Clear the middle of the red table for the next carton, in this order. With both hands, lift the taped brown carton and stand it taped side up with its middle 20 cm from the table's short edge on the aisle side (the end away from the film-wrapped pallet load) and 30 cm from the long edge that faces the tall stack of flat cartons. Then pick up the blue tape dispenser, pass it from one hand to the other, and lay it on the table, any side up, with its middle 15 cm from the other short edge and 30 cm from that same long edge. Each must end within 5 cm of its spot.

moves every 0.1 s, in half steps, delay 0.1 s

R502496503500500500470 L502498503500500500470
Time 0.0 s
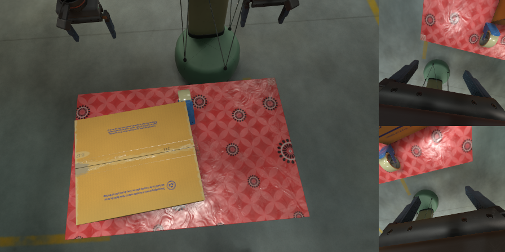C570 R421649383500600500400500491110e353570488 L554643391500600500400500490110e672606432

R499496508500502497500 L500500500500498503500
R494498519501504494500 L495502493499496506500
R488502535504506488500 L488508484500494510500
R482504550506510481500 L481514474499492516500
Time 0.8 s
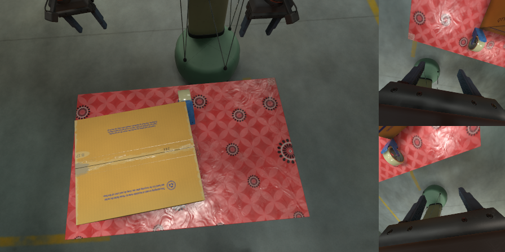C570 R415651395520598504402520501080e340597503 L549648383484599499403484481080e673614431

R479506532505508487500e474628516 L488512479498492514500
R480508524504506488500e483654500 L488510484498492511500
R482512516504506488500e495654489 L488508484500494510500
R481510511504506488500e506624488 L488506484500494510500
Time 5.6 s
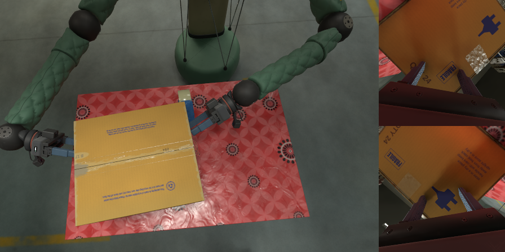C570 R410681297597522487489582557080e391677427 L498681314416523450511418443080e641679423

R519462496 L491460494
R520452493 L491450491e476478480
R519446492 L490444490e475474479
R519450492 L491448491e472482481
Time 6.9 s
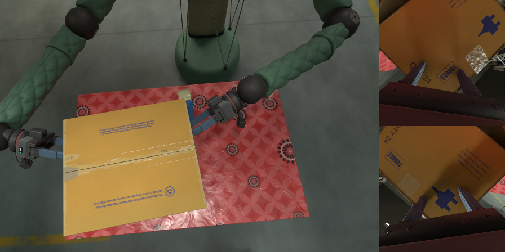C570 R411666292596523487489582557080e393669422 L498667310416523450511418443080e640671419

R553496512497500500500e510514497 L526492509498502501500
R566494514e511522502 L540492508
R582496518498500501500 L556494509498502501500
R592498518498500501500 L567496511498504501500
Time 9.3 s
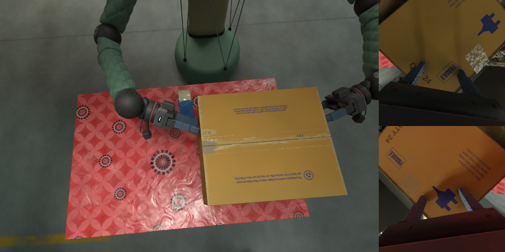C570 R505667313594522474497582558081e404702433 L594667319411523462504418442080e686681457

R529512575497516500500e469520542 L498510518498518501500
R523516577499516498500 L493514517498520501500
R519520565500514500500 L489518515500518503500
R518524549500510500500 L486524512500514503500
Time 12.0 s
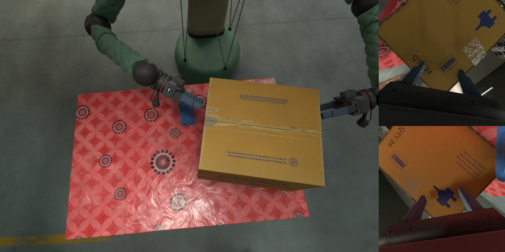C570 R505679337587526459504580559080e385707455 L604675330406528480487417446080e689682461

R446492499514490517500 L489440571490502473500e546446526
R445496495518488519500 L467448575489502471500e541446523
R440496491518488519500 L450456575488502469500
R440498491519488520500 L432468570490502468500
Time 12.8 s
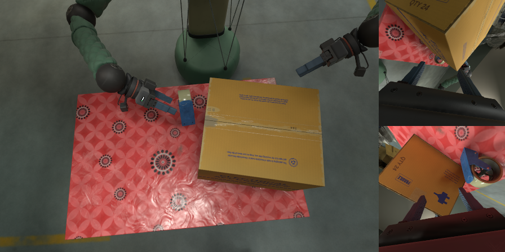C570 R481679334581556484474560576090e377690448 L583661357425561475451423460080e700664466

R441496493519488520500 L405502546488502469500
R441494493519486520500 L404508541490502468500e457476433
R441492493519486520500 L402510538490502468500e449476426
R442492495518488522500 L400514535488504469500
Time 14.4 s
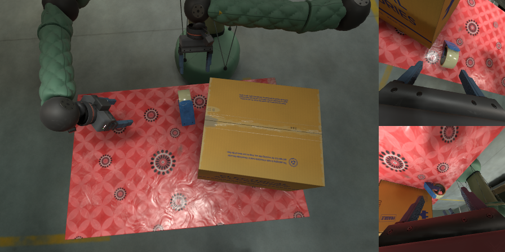C570 R440676328544582538435500576090e380653428 L499686372498586448402487482090e629646409

R502494503 L450534484491502480500e413496481
L469522490494500487500e440496489
L485510496498500494500
L494502499
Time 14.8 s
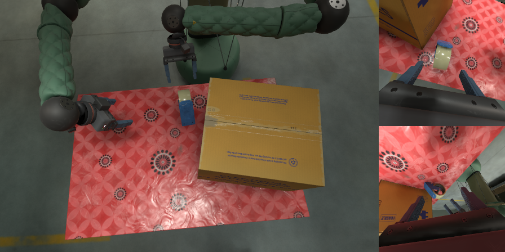C570 R440676328544582537435500576090e380653428 L489693369509582444401499483090e611644404

hold
hold
L502498503
L502498503499500498500
hold
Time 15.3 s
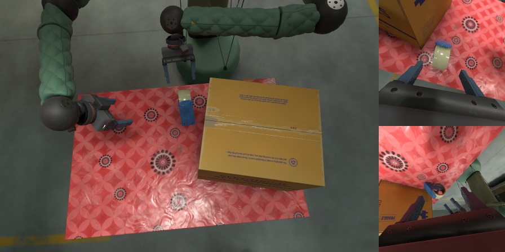C570 R440676329544582537435500576090e380653428 L488694369509582444401499484090e609644404

R502494503
R503492505 L501496502
hold
hold
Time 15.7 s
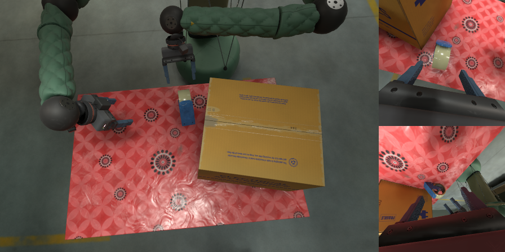C570 R440676329544582537435500576090e380653428 L488694369510582443401500484090e609644404

L501498502
R504496502 L502506496
L505516489
L508530480
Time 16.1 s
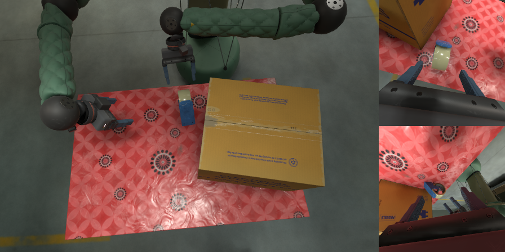C570 R441676329544582537435500576090e380653428 L488696368510582443401500484090e609645404

L509544471
L509556464500498503500e495530503
L510558459
L511558460500498500500
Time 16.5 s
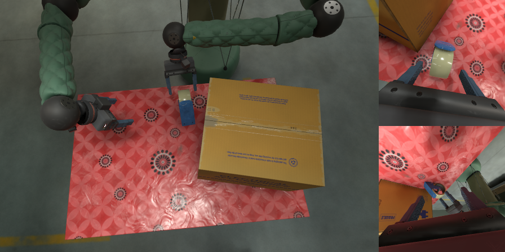C570 R441676329544582537435500576090e380654428 L490708359510582444402499483090e610650405

L507548468
L505532477
L505522487
L504512492
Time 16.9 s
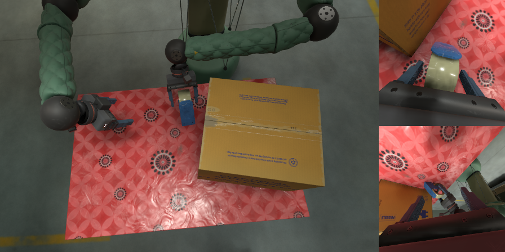C570 R441676329544582537435500576090e380654428 L491716354510582444402500482090e609655406

L502504496500500500460
L502500499500500500460
L501498502498500501460
L501498502498500501460
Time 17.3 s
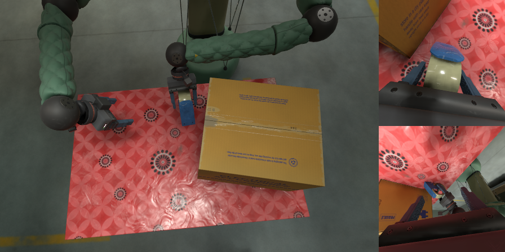C570 R441676329544582537435500576090e380654428 L491718353510582444402500482068e609656406

L501498502500500500460
L501498502500500500490
L501498502500500500490
L501498502500500500490
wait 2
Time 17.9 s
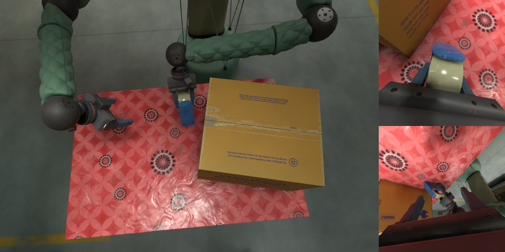C570 R441676329544582537435500576090e380654428 L491718353510582444402500482057e609656406

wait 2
L501490502e492498499
L501482502e493492497
L500470500500502500500e492486496
L497462502500506500500
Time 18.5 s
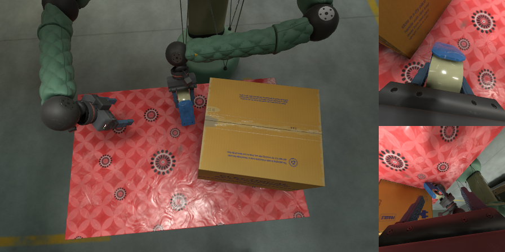C570 R441676329544582537435500576090e380654428 L491716353510582444402500482057e609655406

L490452500500512500500
L485452496498520501500
L478456493498528501500
L470460492500534500500e495480496
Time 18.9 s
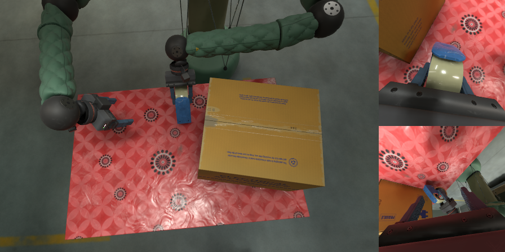C570 R441676329544582537435500576090e380654428 L488706351501582443400500497057e611648405

L464466491500536500500e492480496
L460468489498538501500e490486497
L459474490498538501500e488490496
L459476490498538501500
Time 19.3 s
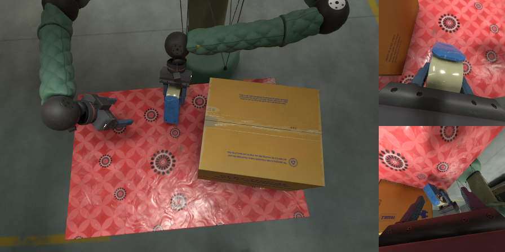C570 R441676329544582537435500576090e380653428 L479700349485582444403500525057e611643404

L456480490500538500500
L455478488500538500500
L453482489498538501500
L456484490498538501500
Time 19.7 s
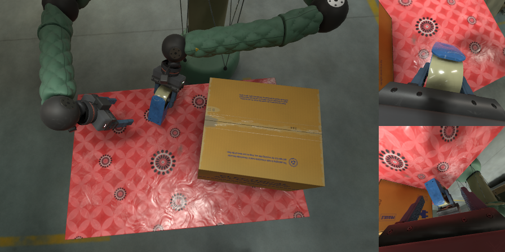C570 R441676329544582537435500576090e380654428 L470697346472582450413500549057e608642404

L457484491498538501500e470500496
L460484492498534501500e465500496
L467488494500528500500e469506498
L478492496500520500500e474512499
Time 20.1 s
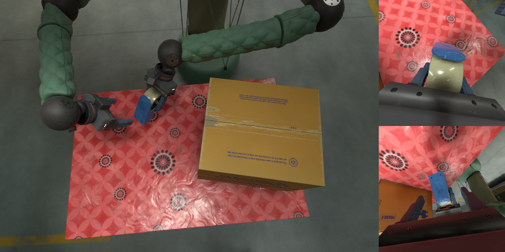C570 R441676329544582537435500576090e380653428 L460695344460582459429500570057e604640403

L487494499498512501500e483510500
L494494502498506501500
L500494503500502500500
hold
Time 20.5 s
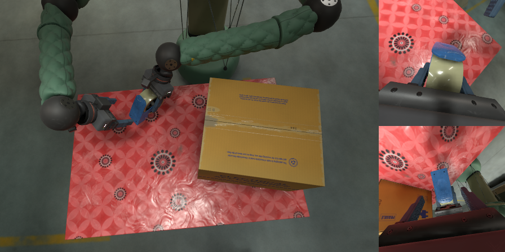C570 R441676329544582537435500576090e380653428 L457694343456582462435500576057e602640403

hold
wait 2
L504494502
L505492504
hold
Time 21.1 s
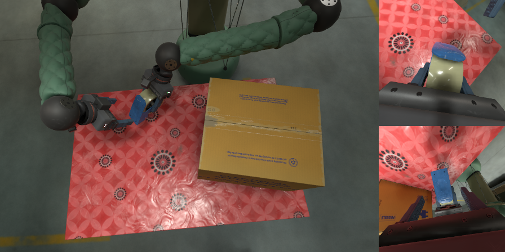C570 R441676329544582537435500576090e380653428 L457694343456582463435500576057e602640403

hold
hold
R505504507
R511516512e505500494
R518532519e499496498
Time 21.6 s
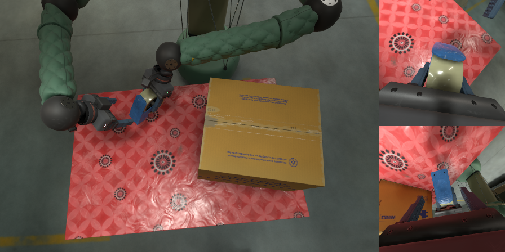C570 R441677329544582537435500576090e379653429 L458694343456582463435500576057e602640403

R523542523
R527550525
R531554527
R527548525
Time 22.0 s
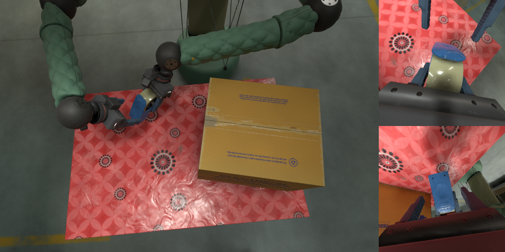C570 R446688334544582537435500576090e377656432 L458694343456582463435500576057e602640403

R521536519
R516524516 L502496503
R513514511500500500460
R507506507500500500460
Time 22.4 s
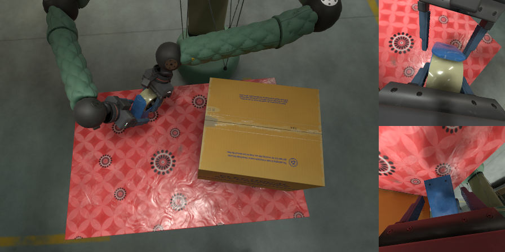C570 R450695337544582537435500576090e376660433 L458694343456582463435500576057e602640403

R505502504498500501460
R501498502498500501460
R501496502500500500460
R501496502500500500490
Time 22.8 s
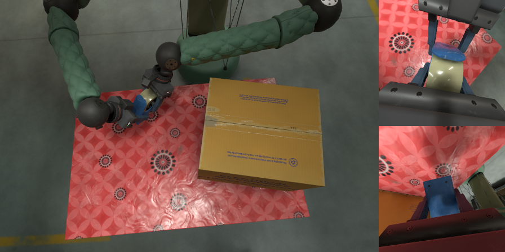C570 R451696338543582537435500576057e376660433 L458694343456582463435500576057e602640403

R501496502500500500490
R501496502500500500490
hold
hold
L502496503500500500533
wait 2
R502494503
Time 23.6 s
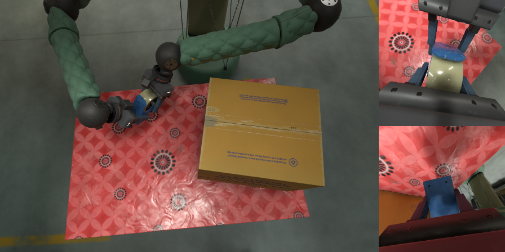C570 R451697337543582537435500576057e376660433 L458694343457582463435500576075e602640403

hold
hold
L503490505
L509482509
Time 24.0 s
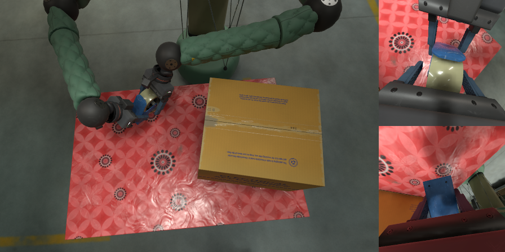C570 R451696338543582537435500576057e376660433 L458694344457582463435500576090e602640403

L517466517
R501494502500502500500 L526450526
R495494496500504500500 L533438533e528474502
R484496487500510500500 L536434543e535472504
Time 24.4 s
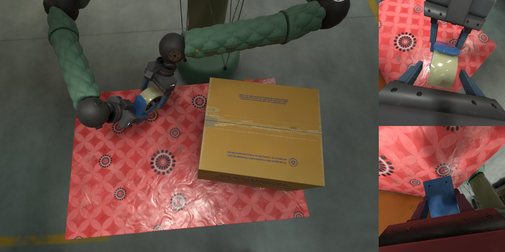C570 R450696337544582537436500577057e376660433 L463685348457582462435500576090e609635403

R470498475500518500500 L532438556e535476504
R457500464500526500500e505502494 L525452563e528480505
R445506453500532500500e505502494 L520466567e523490505
R439500445499536498500e507494493 L515468563e517490503
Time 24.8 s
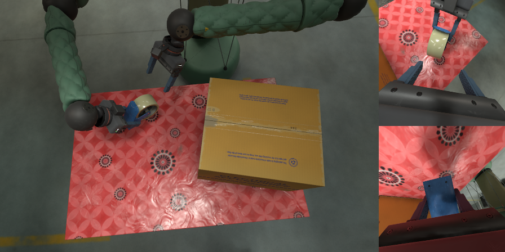C570 R443697331549582530448500586057e375660434 L468675359456582462435500576090e615630404

R437508446500538500500e510506493 L511484553e511500502
R436508445498538501500e512504489 L507488537e504502502
R436514445498538501500 L505492524
R436518445500540500500
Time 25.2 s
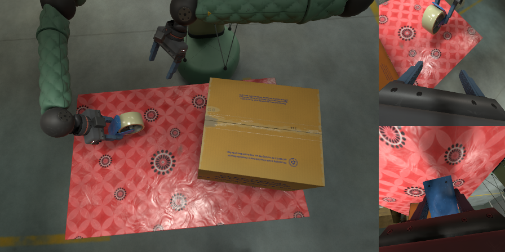C570 R429700318555582515474500596057e374658435 L470672369457582462435500576090e619627405

R438526448499540498500
R442532450497538500500
R448540454498534501500
R460546465500528500500
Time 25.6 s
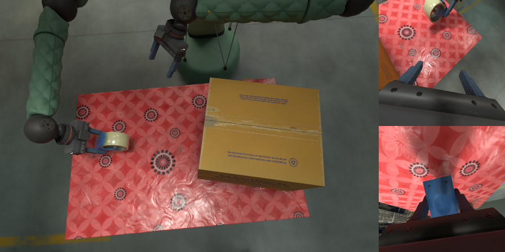C570 R414708305557582497505500600057e375660435 L470672369457582463435500576090e620627405

R470548475500522500500
R484544487498514501500
R494534495
R499520498
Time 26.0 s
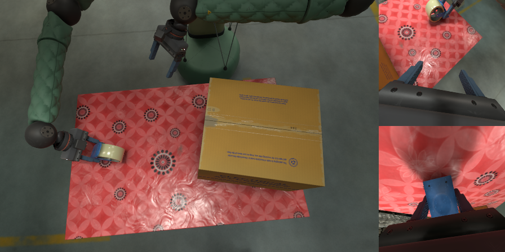C570 R409717301556582491516500599057e376664434 L470672369457582463435500576090e620627405

R501508502 L502496503
R501502504
hold
hold
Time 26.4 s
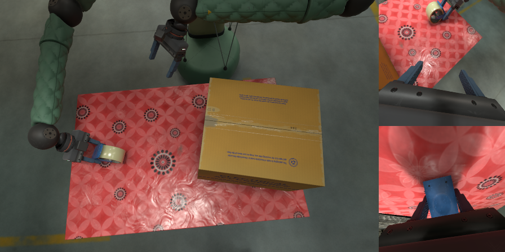C570 R409720301556582490516500599057e377665434 L470672369457582463435500576090e620627405

R501496502
hold
hold
hold
